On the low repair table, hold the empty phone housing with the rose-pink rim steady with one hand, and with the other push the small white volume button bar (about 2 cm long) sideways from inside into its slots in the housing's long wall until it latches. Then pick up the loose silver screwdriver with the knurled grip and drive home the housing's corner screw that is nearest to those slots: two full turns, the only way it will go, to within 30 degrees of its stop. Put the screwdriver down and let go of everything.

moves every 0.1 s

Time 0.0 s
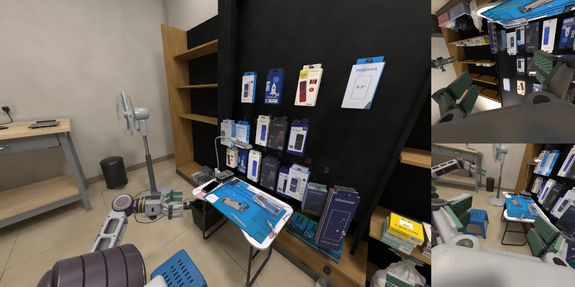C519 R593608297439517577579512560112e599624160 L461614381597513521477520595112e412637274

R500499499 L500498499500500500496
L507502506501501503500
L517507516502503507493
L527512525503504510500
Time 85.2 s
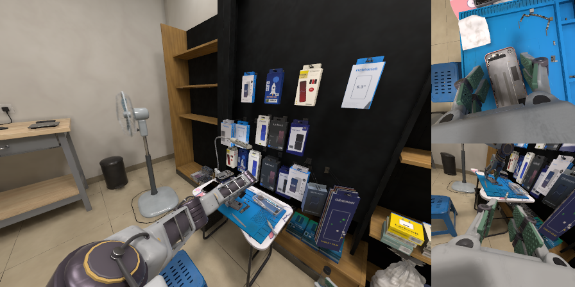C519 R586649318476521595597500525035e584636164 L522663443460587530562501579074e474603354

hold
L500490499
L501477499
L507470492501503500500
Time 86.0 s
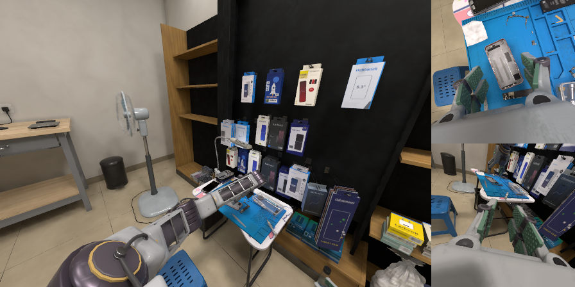C519 R586649318476521595597500525035e584636164 L533651433464583544574497567070e469606353

L537494465506515504500e504507495
L536494466506515504493e506504496
L537493465506515504500e508505495
L537493465506515503493e510505495
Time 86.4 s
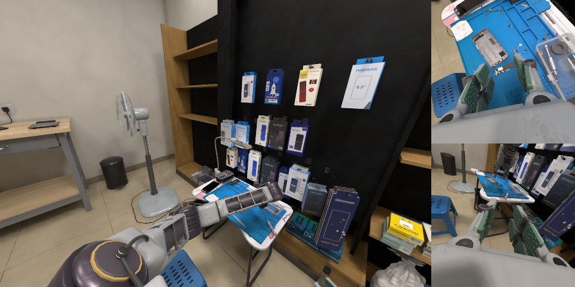C519 R586649318476521595597500525035e584636164 L549649418471576559588496547052e470609351

L538494465506516503500
L536496467506516504491
L532502470506514504500
L527507475505512503494
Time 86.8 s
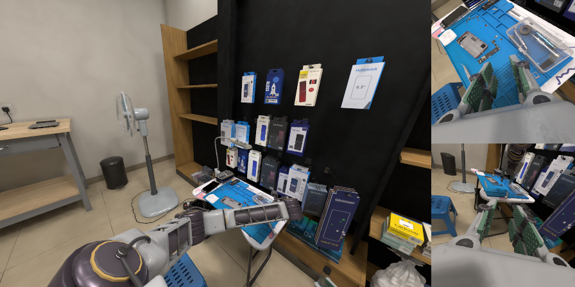C519 R586649318476521595597500525035e584636164 L565648403483568571597498525036e474612348

L520513481503510502500
L514514487502508501497
L509512491502505501500e503502498
L506508494502503500500
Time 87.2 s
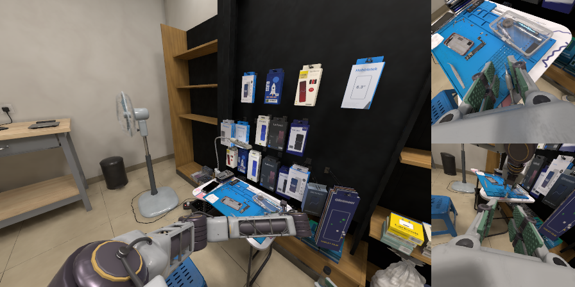C519 R586649318476521595597500525035e584636164 L572654397490565576599500514028e477614346

hold
hold
hold
hold
hold
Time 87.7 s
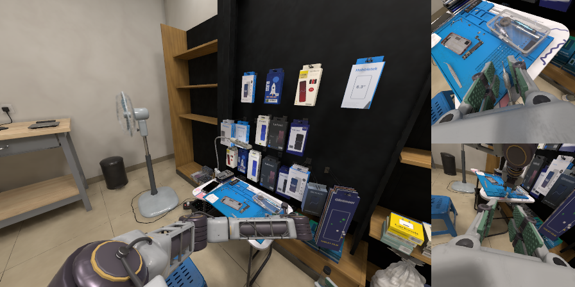C519 R586648318476521595597500525035e584636164 L572655397491564576599499513028e477614346

hold
hold
L499499500
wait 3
L499504500
L499510501500501501497
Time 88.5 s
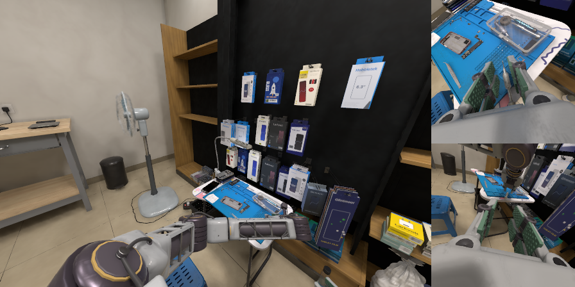C519 R586648318476521595597500525035e584636164 L572657397491564576599500512028e476614346

L499512501
L499509500
L499505500
L499501500499500500500
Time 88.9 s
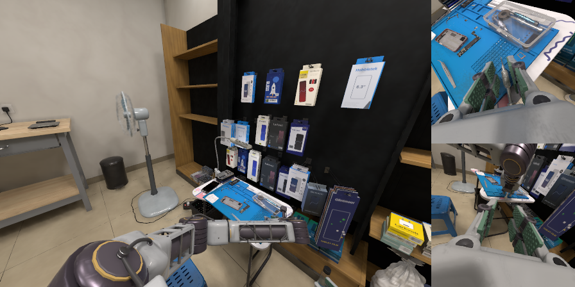C519 R586648318476521595597500525035e584636164 L572661397491564576599500512025e477615345

hold
L500498499500500500492
hold
hold
L499498500
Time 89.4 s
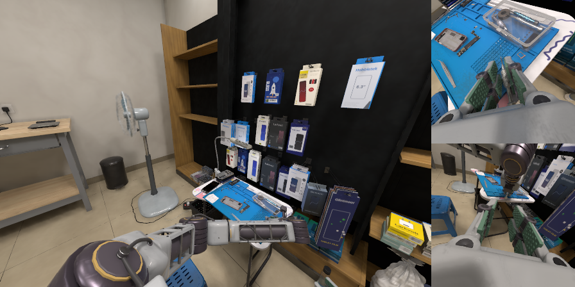C519 R586648318476521595597500525035e584636164 L572661397491564576599501512017e477615345

L499498500500500500483
hold
hold
hold
hold
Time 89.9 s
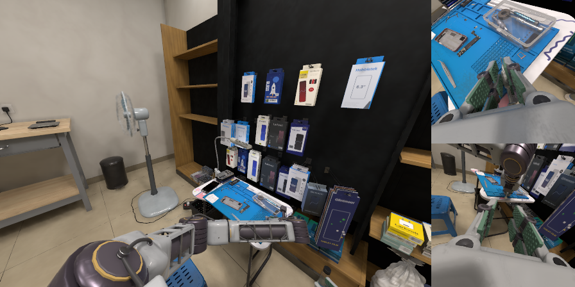C519 R586648318476521595597500525035e584636164 L572661397491565576599501512013e477615345

hold
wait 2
L499483499
L499469499499500499500
L495468500491499497500
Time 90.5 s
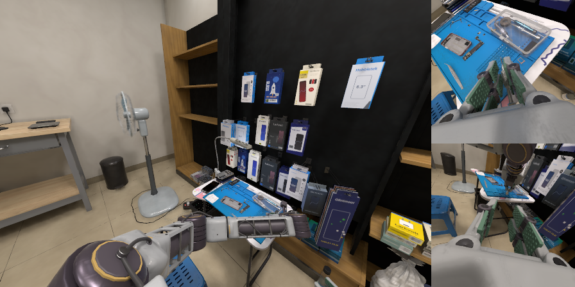C519 R586648318476521595597500525035e584636164 L571653397492567574599500512013e476614346

L491477500483497496500
L488481502480497495500e493491508
L488486501479498495500
L488487501477497494500
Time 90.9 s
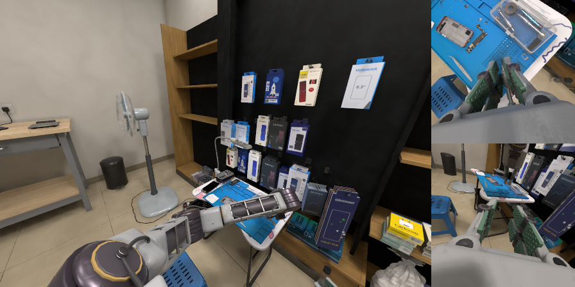C519 R586649318476521595597500525035e584636164 L567646398495587550599497516013e472611349

L488489500477497494500
L488490500478497494500
L488492500479498495500
Re511494500 L493495500487499497500
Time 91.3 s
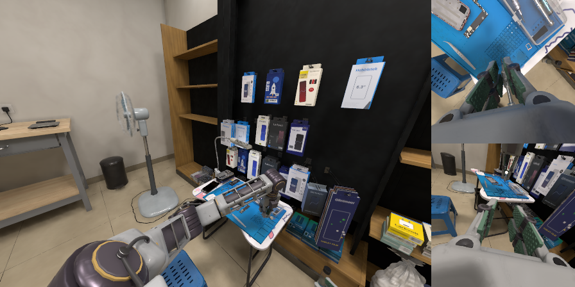C519 R586649318476521595597500525035e584636164 L562643398501598520598495521013e470610350

Re521487500
Re523484500
Re522484501
Re521484502
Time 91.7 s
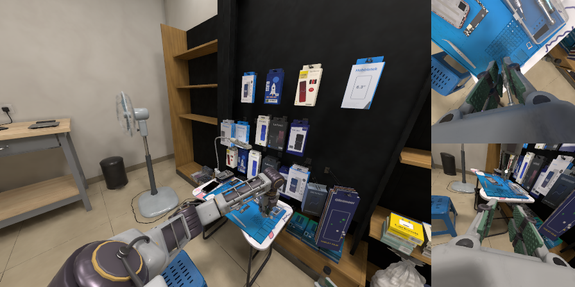C519 R586649318476521595597500524035e593630163 L562643398501598519598495521013e470610351

Re520485502
Re519485503 L499498499
R499499499e517485504
Re516485504
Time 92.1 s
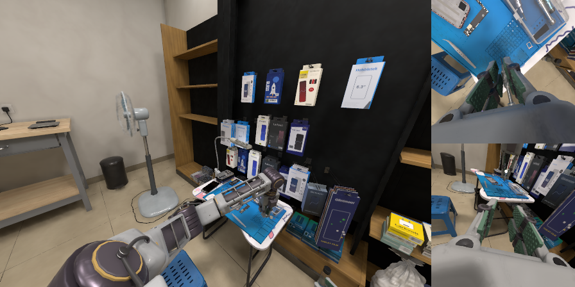C519 R585649318476521595597500524035e601623164 L562643398501598519598495521013e470610351

Re514486504
Re512488504
R500498499e510489504
Re508491504
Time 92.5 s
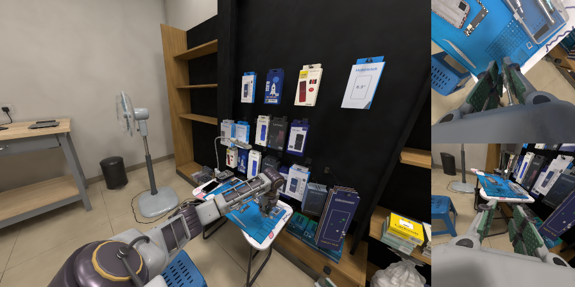C519 R586649318476521595597500524035e607617165 L562643398501598519598495521013e470610350

hold
Re506494504
hold
hold
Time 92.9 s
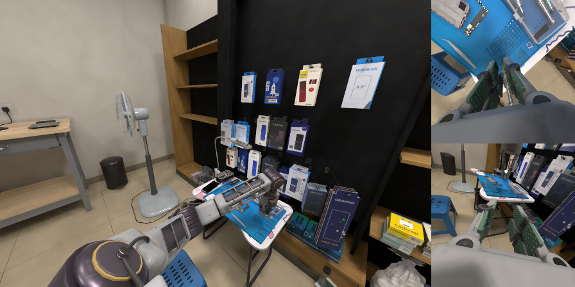C519 R586649318476521595597500525035e610614166 L562643398501598519598495521013e470610350

R497499504e503498508 L498497500496499499500
R491500516501499500500 L493496500488498497500
R485500529502499501500 L489495501481498495500
R479501538503498501500 L487495500478498494500
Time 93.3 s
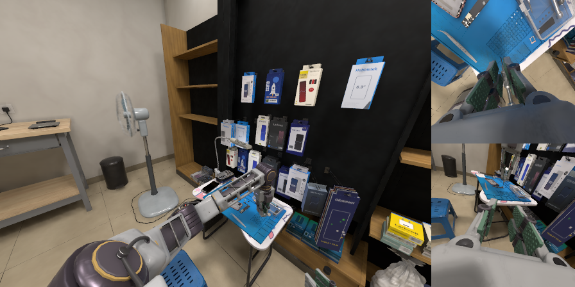C519 R581649328474518595597500526035e610616173 L558642398506600498597495525013e470610351

R477500543503498501500 L488494500477497494500
R477500543503498501500 L488496500478497495500
R478499544504499501500 L488497499478498494500e502489507
R477501543503499501500 L488499499478498494500e498484510
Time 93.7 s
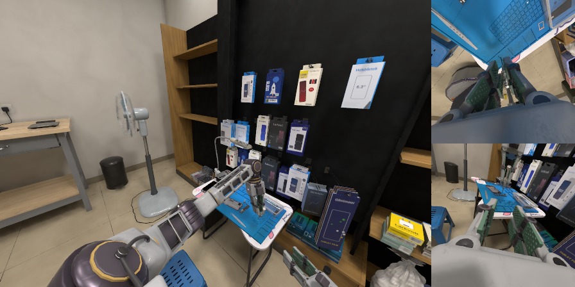C519 R573650345471513595596500529035e600626191 L554642398513594468596497529013e470607352

R477501543503498501500 L488498501478497494500e501485509
R479500542503498500500 L488499500479497495500e505487507
R479501541503499501500 L490499499482498496500e506486506
R480499540503499501500 L495498499491499497500e505491503
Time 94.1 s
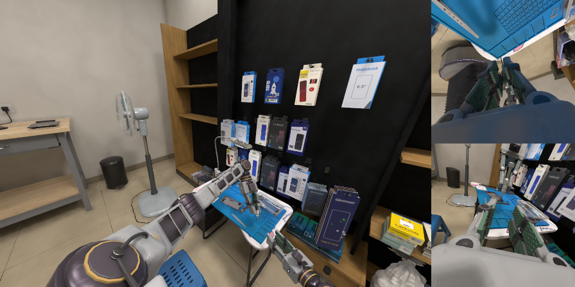C519 R562651367467508594595500533035e585633210 L549642398522577440594500534013e471601355

R481500536503499501500 L498498499498499499500
R485499529
R489500522501500500500e480495526
R492499516502500500500e488493521
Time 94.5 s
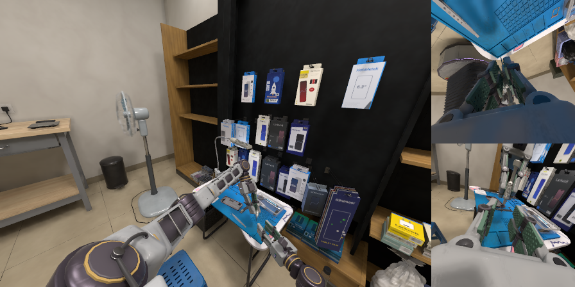C519 R556651379466504594594500534035e572633224 L549642398523577440594499534013e471601355

R494500511e494493516
R497499505500500500500e497495509 L500497499
hold
hold
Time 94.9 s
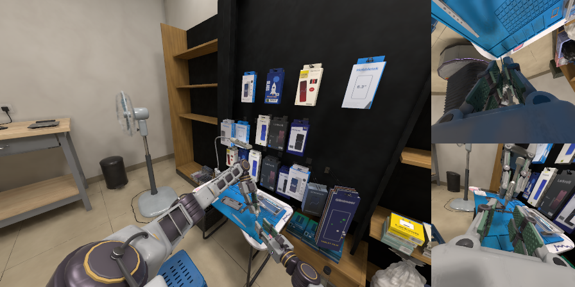C519 R555652381466504594594500534035e570631228 L549642398523577440594499534013e471601355

hold
hold
hold
R501497499 L500498498
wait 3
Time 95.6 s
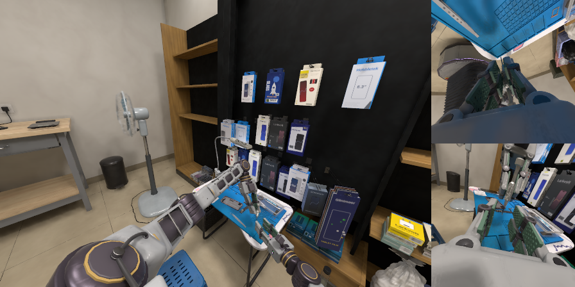C519 R555651381466504594594500534035e571631228 L549642398523577440594499534013e471601355

R499497504
R497496510500500500497e498491515
R495495513e497488518
R497497512500500500494e495489516
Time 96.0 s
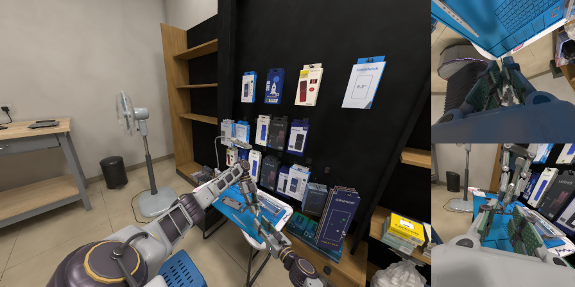C519 R554651385466504594594500534032e570628232 L549642398523577440594499534013e471601355

R496497510e493491515
R497498508e494492513
R498498505e495494509
Re498497504
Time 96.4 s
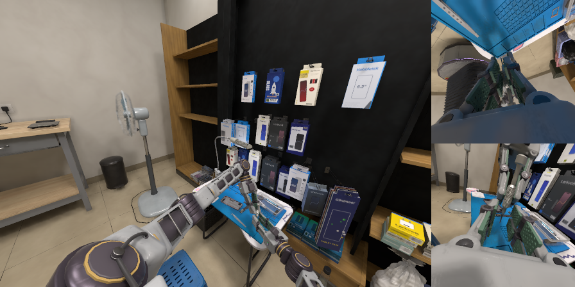C519 R553651389466503594594500534029e568625237 L549642398523577440594499534013e471601355

hold
R500497498500501500472
hold
R499498499
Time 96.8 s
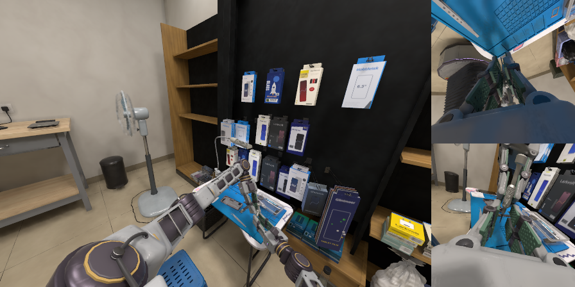C519 R553650389466504594594500534014e568625237 L549641398523577440594499534013e471601355

hold
hold
hold
L500498498500500501513
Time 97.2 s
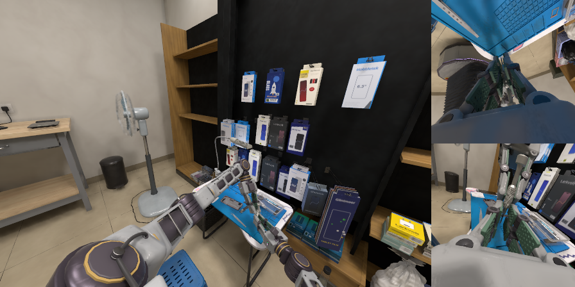C519 R553650389466503594594500534013e568625237 L549641398523577440594499535014e471601355

hold
hold
hold
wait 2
L500497497505501501500
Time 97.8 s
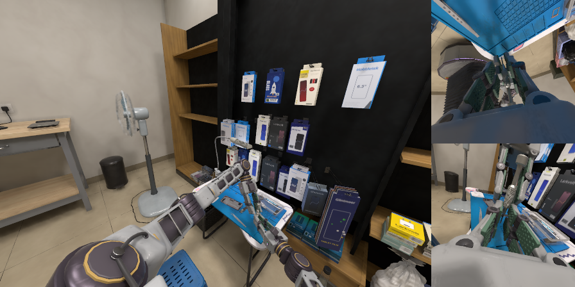C519 R553650390466504594594500534013e568625237 L549641398522577440594500535026e471601355

L501495495513501505500
L501494493518500508500
L502494492520500508500
L502495492521500508500
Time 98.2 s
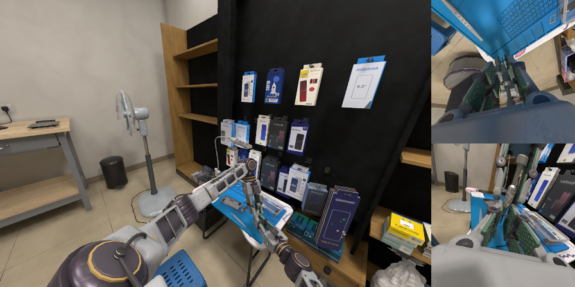C519 R553650390466504594594500534013e568625237 L550640396514591461594500534026e464603355

L503496491521500508500
L503497491521501508500
L503498490521501508500
L502499492516500506500
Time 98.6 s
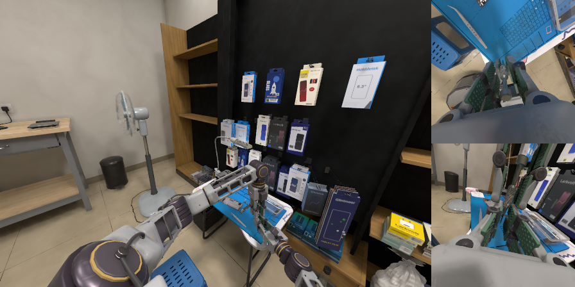C519 R553650390466504594594500534013e568625237 L551639392502600493594500533026e460604355

L501499495508500503500
L500498498502500501500
hold
hold
